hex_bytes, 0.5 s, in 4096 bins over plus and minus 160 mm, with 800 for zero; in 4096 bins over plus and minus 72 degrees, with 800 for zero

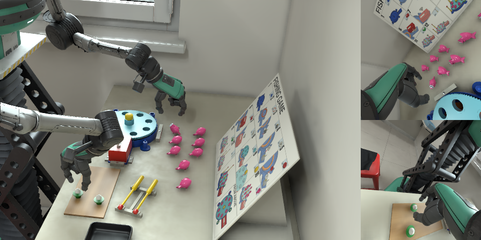R -222 715 882, 1 100 1, -81 0 58, 20, tips 15 22 125, 15 71 126, 6 44 74, -10 40 66, -21 39 60. L 7 688 1218, 0 96 28, -99 -3 10, 29, tips 15 -16 124, 15 -77 125, 7 -43 74, -10 -40 66, -21 -39 60. Base. Camera 1549, 3 51 86, 100 -5 0

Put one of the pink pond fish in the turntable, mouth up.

800800800800800800CA380080080080080080080080080080080080080080080086E73D9707E6792752B1C800800800800800800800800800800800800800800800800800800
